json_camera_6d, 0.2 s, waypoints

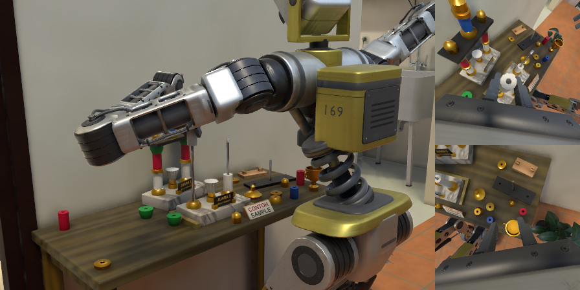R 298 -48 1553, -39 85 35, 33 -23 92, 40. L -70 -36 1319, 25 53 81, 94 7 -33, 27. Base. Camera 532, -1 -97 -24
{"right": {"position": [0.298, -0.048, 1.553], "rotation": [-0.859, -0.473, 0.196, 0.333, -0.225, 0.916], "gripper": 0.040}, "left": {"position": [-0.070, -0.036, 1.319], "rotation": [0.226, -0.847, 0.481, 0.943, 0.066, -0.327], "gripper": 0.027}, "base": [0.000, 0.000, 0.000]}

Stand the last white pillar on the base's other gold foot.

{"right": {"position": [0.298, -0.048, 1.553], "rotation": [-0.859, -0.473, 0.196, 0.333, -0.225, 0.916], "gripper": 0.040}, "left": {"position": [-0.071, -0.029, 1.321], "rotation": [0.226, -0.848, 0.480, 0.943, 0.066, -0.327], "gripper": 0.000}, "base": [0.000, 0.000, 0.000]}
